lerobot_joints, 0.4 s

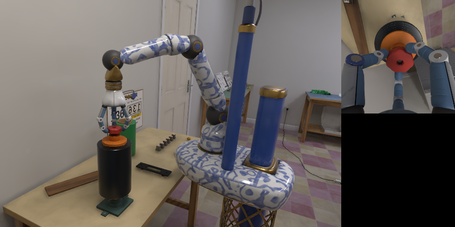R joints -51 23 8 85 -3 73 -77, 320 406 347, -1 0 -100, -73 69 1, 49, tips 0 -29 146, 33 5 146, -30 18 146. Torso joints 584. Base. Camera -288 985 651, 50 -82 -28, -84 -54 6
{"j1.pos": -51.0, "j2.pos": 22.8, "j3.pos": 8.4, "j4.pos": 84.9, "j5.pos": -2.9, "j6.pos": 72.6, "j7.pos": -77.0, "grip.pos": 34, "thumb_x.pos": 0.0, "thumb_y.pos": -28.9, "thumb_z.pos": 145.6, "index_x.pos": 32.7, "index_y.pos": 4.7, "index_z.pos": 145.8, "middle_x.pos": -29.8, "middle_y.pos": 18.3, "middle_z.pos": 146.1, "t1.pos": 584.2, "forward.pos": 0.0, "left.pos": 0.0, "turn_left.pos": 0.0}

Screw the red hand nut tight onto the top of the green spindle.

{"j1.pos": -50.8, "j2.pos": 23.0, "j3.pos": 9.0, "j4.pos": 83.5, "j5.pos": -3.3, "j6.pos": 73.9, "j7.pos": -79.3, "grip.pos": 39, "thumb_x.pos": 0.0, "thumb_y.pos": -34.6, "thumb_z.pos": 146.0, "index_x.pos": 37.8, "index_y.pos": 9.4, "index_z.pos": 146.1, "middle_x.pos": -32.8, "middle_y.pos": 22.6, "middle_z.pos": 146.1, "t1.pos": 584.3, "forward.pos": 0.2, "left.pos": -0.1, "turn_left.pos": 0.0}
